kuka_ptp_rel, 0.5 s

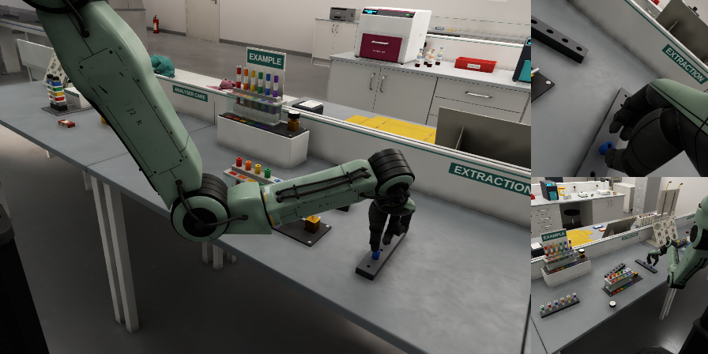R joints 36 19 89 27 -83 -45, 604 -254 72, 0 1 -100, 98 21 0, 23, tips 19 35 149, 31 77 150, 8 77 150, -13 48 79. Torso joints 705. Base. Camera -93 -591 587, 61 65 -45, 75 -66 5

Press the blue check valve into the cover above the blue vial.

PTP_REL {A1 0.10, A2 -0.13, A3 -1.04, A4 -0.07, A5 1.04, A6 -0.79}
